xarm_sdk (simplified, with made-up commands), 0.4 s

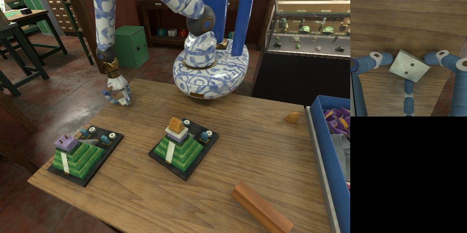R 265 -334 807, 0 1 -100, -44 -90 -1, 59, tips 0 -37 139, 32 19 139, -32 19 139. Base. Camera 777 189 1318, -65 -31 -69, -37 93 -7
arm.set_servo_cartesian([264.9, -334.0, 807.3, -179.5, 0.4, -26.2])
arm.set_gripper_position(352)
arm.move_thumb(0.0, -37.4, 139.2)
arm.move_index(32.3, 18.7, 138.8)
arm.move_middle(-32.4, 19.1, 138.9)
base.move(0.0, 0.0, 0.0)

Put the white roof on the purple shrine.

arm.set_servo_cartesian([264.4, -333.9, 803.8, -179.4, 0.4, -26.2])
arm.set_gripper_position(198)
arm.move_thumb(0.0, -25.9, 133.9)
arm.move_index(18.9, 10.9, 133.2)
arm.move_middle(-19.1, 10.9, 133.3)
base.move(0.2, 0.1, 0.0)
